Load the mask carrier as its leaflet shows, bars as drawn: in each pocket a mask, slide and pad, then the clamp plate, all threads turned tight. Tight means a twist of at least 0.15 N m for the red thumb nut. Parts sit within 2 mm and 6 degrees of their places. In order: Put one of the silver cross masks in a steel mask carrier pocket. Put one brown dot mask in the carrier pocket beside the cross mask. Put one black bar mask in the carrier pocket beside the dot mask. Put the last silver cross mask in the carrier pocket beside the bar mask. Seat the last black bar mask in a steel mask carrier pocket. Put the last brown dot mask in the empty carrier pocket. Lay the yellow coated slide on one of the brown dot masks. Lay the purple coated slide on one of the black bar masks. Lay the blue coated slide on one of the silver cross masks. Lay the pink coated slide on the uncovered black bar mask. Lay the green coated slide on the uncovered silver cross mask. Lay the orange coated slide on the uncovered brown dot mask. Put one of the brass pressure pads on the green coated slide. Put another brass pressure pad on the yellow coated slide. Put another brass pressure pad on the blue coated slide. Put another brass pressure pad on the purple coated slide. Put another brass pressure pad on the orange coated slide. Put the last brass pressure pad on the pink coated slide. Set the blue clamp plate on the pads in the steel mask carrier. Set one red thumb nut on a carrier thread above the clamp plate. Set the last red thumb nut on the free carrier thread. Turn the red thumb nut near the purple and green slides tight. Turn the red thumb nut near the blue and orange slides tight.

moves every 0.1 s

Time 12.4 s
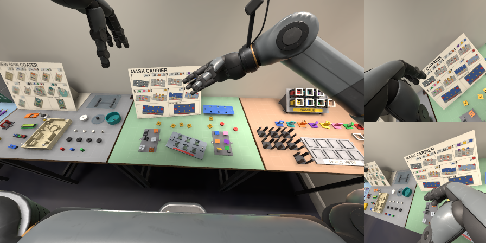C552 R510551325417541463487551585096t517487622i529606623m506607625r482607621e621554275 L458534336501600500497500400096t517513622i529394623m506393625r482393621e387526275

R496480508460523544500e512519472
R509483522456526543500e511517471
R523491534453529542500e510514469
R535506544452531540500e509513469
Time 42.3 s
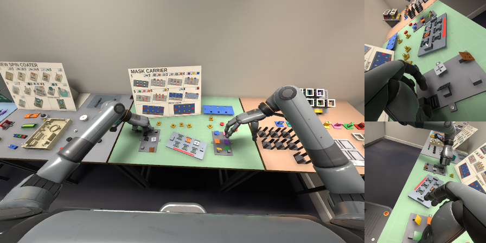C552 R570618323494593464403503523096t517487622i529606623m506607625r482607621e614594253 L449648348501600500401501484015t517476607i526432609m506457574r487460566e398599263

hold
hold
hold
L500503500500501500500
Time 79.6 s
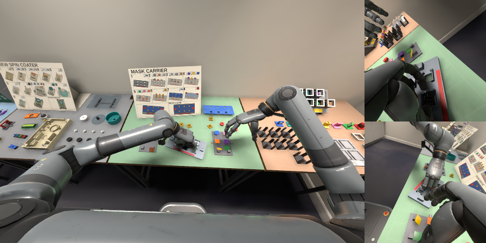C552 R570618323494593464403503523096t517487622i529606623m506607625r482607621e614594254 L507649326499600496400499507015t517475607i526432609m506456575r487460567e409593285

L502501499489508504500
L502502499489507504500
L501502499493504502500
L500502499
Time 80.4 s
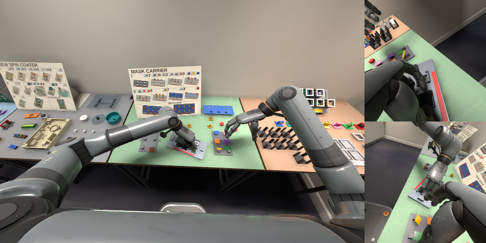C552 R570618323494593464403503523096t517487622i529606623m506607625r482607621e614594253 L508651325493598482401496517015t517475607i526432609m506456575r487460567e415592290

Lt500497500i500502500
Lt500495500i499505500
L500501500
Li499505500
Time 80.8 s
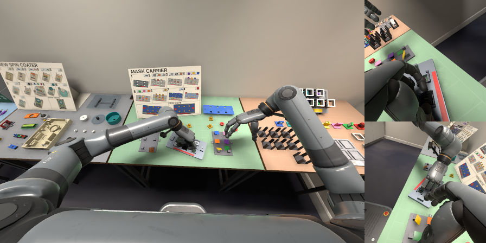C552 R570618323494593464403503523096t517487622i529606623m506607625r482607621e614594253 L508651325493598482401496517010t517472608i526435609m506456575r487460567e415592290

Lt500502500i500501500
Lt501500499i500502499m500500499r500500499
Lt501498499i500503498m500500497r500500497
Lt501497499i500504499
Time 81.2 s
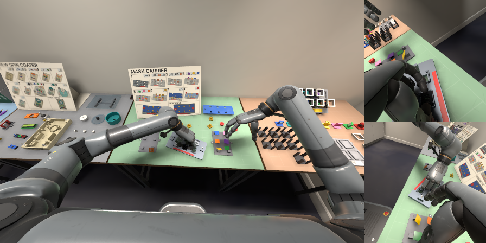C552 R570618323494593464403503523096t517487622i529606623m506607625r482607621e614594253 L508651325493598482401496517010t517473607i525436609m506456574r487460566e415592290

Lm500500497r500500497
Lt500497499m500500497r500500497
Lm500500497
Lm500500497r500499498
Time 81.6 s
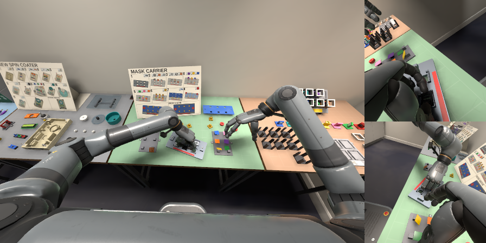C552 R570618323494593464403503523096t517487622i529606623m506607625r482607621e614594253 L508651325493598482401496517009t517472607i525437609m506456570r487459562e415592290

L500501499
hold
hold
L500500499
L500499499
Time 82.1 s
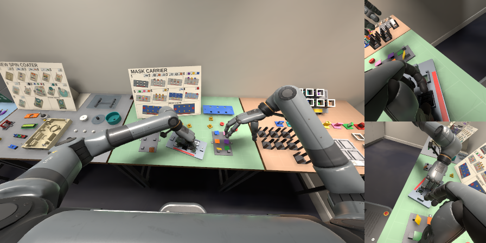C552 R570618323494593464403503523096t517487622i529606623m506607625r482607621e614594253 L508651325493598482401496517009t517472607i525437609m506456568r487459561e415592290

L500498500
L500497500
L500496500
L500496500
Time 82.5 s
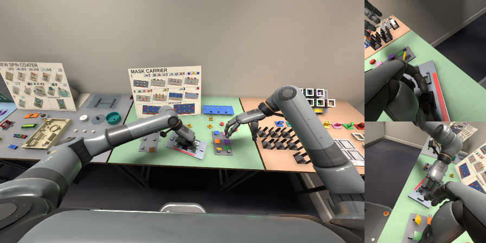C552 R570618323494593464403503523096t517487622i529606623m506607625r482607621e614594253 L508649325493598482401496517009t517472607i525437609m506456568r487459561e415592290

L500497500t501497499i500504498r500500499
hold
hold
hold
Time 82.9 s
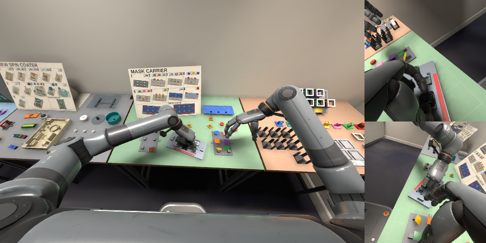C552 R570618323494593464403503523096t517487622i529606623m506607625r482607621e614594253 L508649325493598482401496517009t517472607i525437609m506456568r487459560e415592290

L499499500503498499500
L499499500507495498500
L499499500508494498500
L499500500508494497500
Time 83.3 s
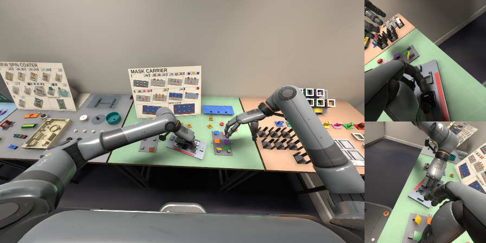C552 R570618323494593464403503523096t517487622i529606623m506607625r482607621e614594253 L508649325496599489401497511009t517472607i525437609m506456568r487459560e411592288

L498500501508493497500
L499500500508494498500
L499500500505496499500
hold
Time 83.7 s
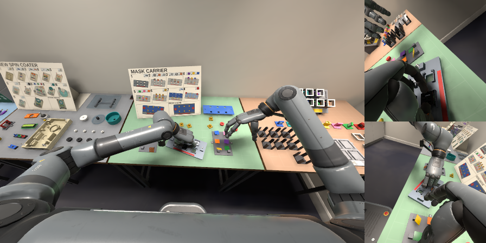C552 R570618323494593464403503523096t517487622i529606623m506607625r482607621e614594253 L507648326500600499400500502009t517472607i525437609m506456568r487459560e408594283

hold
hold
L501501499500501500500
L501502499500502500500
L501503500
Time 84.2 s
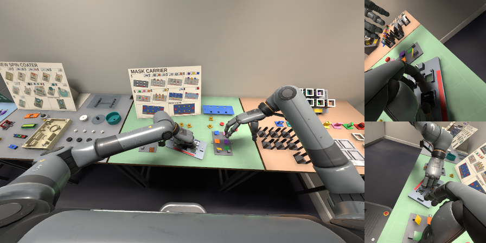C552 R570618323494593464403503523096t517487622i529606623m506607625r482607621e614594253 L507649326500600500400500503009t517472607i525437609m506456568r487459560e408594283

L500505500
L500505500
L500503500
L500503499
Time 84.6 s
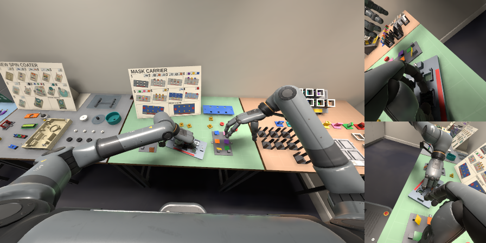C552 R570618323494593464403503523096t517487622i529606623m506607625r482607621e614594254 L508650326500600500400500503009t517472607i525437609m506456568r487459560e408594283

hold
hold
hold
L499502500t501498500i500503499
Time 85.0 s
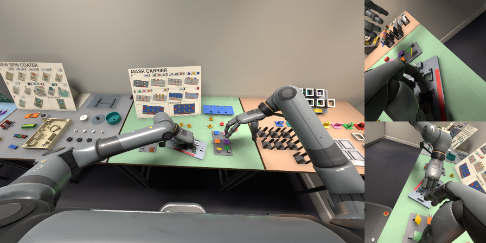C552 R570618323494593464403503523096t517487622i529606623m506607625r482607621e614594254 L508651326500600500400500503009t517472607i525437609m506456568r487459560e408594283

L499501500t500499500i500501500
Lt500501500i500499500
Lt500502500i500498500
Lt500503500i500497500
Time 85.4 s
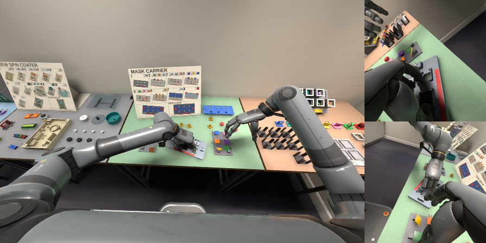C552 R570618323494593464403503523096t517487622i529606623m506607625r482607621e614594253 L508650326500600499400500503010t517472607i525437609m506456568r487459560e408594283

L500500500t500503500i500496500
Li500496500
hold
Lt500501500i500497500
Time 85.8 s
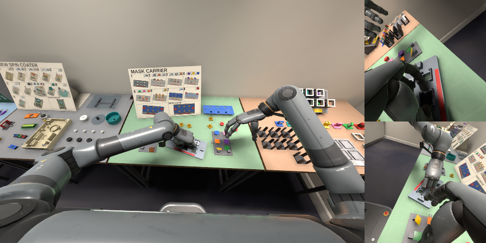C552 R570618323494593464403503523096t517487622i529606623m506607625r482607621e614594253 L508650326500600499400500503014t517475607i526433608m506456568r487459560e408594283

L499498500
L499493499501500500500i500499501
L493489499505499499500m500500502r500500502
L480490496511497498500t501500500m500500504r500501504
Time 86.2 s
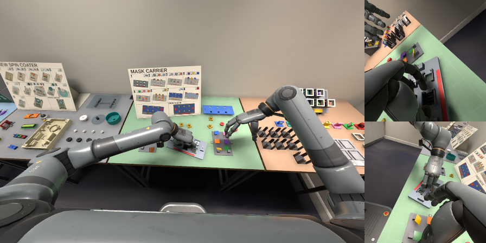C552 R570618323494593464403503523096t517487622i529606623m506607625r482607621e614594253 L505647325501600505400501502015t516476607i526432609m506456569r487459561e406593281

L467494493516496497500m500500505r500501505
L457498491519496497500m500500504r500501504
L452500491521495497500m500500503r500500503
L452501491522495497500r500500502
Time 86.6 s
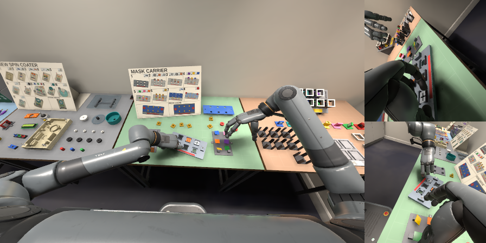C552 R570618323494593464403503523096t517487622i529606623m506607625r482607621e614594253 L487646323504594534400506496015t517475607i526432609m506456574r487460566e390589262

L454502490522495497500
L456502491522496497500
L459502492520496498500
L465502493516496498500
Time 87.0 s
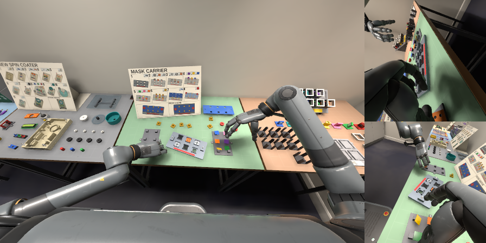C552 R570618323494593464403503523096t517487622i529606623m506607625r482607621e614594254 L468646320505579561401513492015t517475607i526432609m506456574r487460567e382583235

L473503495512497499500
L483505497508498500500
L491506499505499500500
hold
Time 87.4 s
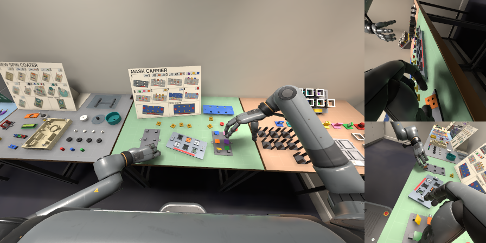C552 R570618323494593464403503523096t517487622i529606623m506607625r482607621e614594253 L462647320505572569401515491015t517475607i526432609m506456574r487460567e383583223

L499501500
hold
hold
L500502503
L499505506500499499500
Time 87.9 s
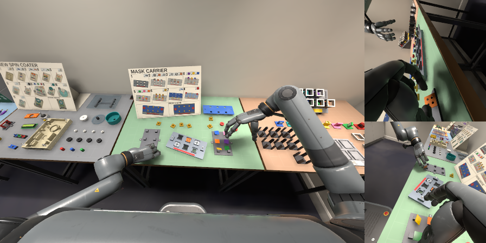C552 R570618323494593464403503523096t517487622i529606623m506607625r482607621e614594254 L462648321504572569401515491015t517475607i526432609m506456574r487460567e383583223

L499506507
L500505506t500498501i500503500
L500504504t500495501i500505500
L500503502i500505499
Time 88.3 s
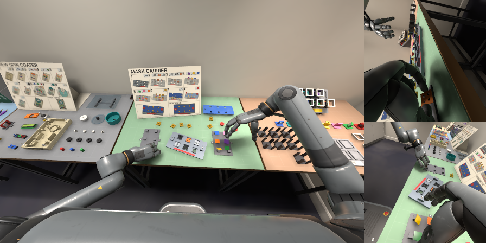C552 R570618323494593464403503523096t517487622i529606623m506607625r482607621e614594253 L462650323504572569402515490012t517474608i526434609m506456574r487460567e384586224

Lt500497500i500505500
L500500501t500502499i500501499
Lt500500499i500503499m500500499r500500499
L500501501t501498498i500503498m500500497r500500497
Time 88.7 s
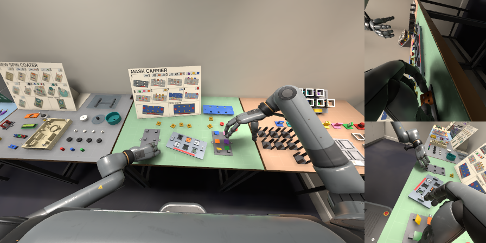C552 R570618323494593464403503523096t517487622i529606623m506607625r482607621e614594254 L462650323504572569402515490010t517473608i525437609m506456574r487460566e384586225

Lt501497499i500503499
Lt501496499i500503499m500500497r500500497
Lm500500497r500500497
Li500504499m500500497
Lr500499498
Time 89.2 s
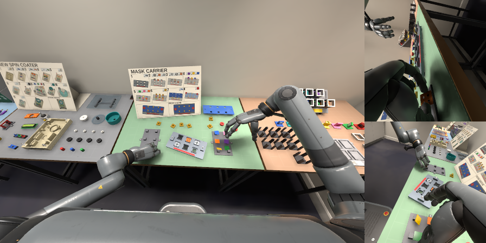C552 R570618323494593464403503523096t517487622i529606623m506607625r482607621e614594254 L462650323504572569402515490009t517472607i525437608m506456569r487460561e384586225

hold
L500500500
L501495501499501500500
L505489501497502500500
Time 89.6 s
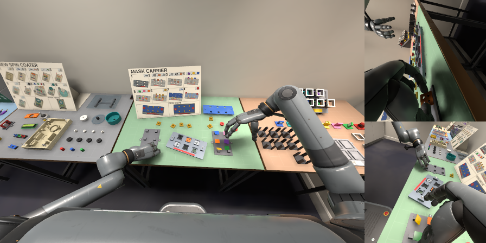C552 R570618323494593464403503523096t517487622i529606623m506607625r482607621e614594254 L462649323505573568402515491009t517472608i525438609m506456569r487459561e384585226

L517487501494503501500
L530489501491504502500
L541493501488506502500
L546497500486507503500e507508553
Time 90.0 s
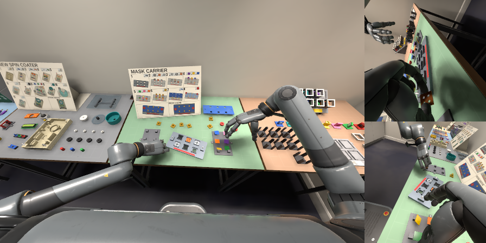C552 R570618323495593464403503523096t517487622i529606623m506607625r482607621e614594254 L477645323507582556401511496009t517472608i525438609m506456569r487459561e382583241

L548499500485507503500e515514553
L549498500485507503500e521515553
L549498500485507503500e527514553
L549498500485507502500e532513551
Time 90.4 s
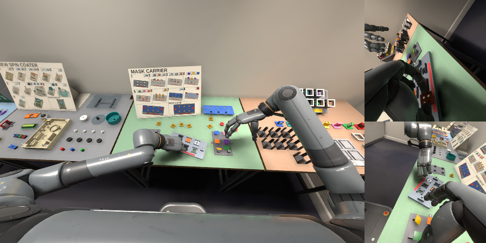C552 R570618323495593464403503523096t517487622i529606623m506607625r482607621e614594253 L495646322507592538400506504009t517472608i525438609m506456569r487459561e391590264

L548498500486507502500
L544499500487507502500
L537500500489505502500
L529501500491504501500
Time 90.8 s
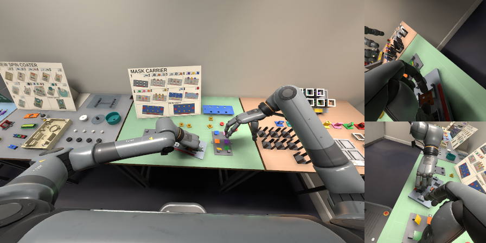C552 R570618323494593464403503523096t517487622i529606623m506607625r482607621e614594253 L516646321506598517401504513009t517472608i525438609m506456569r487459561e406593282

L518505500494503501500
L508507500
L502505500499500500500
hold
